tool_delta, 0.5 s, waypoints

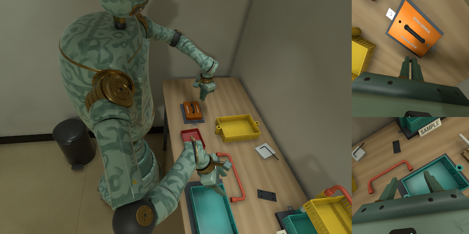R 225 719 343, 63 77 -13, -19 -1 -98, 69. L 202 762 878, 1 100 -1, -52 1 85, 7. Base. Camera 861, 5 73 68, 100 -7 0

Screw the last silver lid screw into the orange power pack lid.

R500500500 L579453516500500458493 B500500500
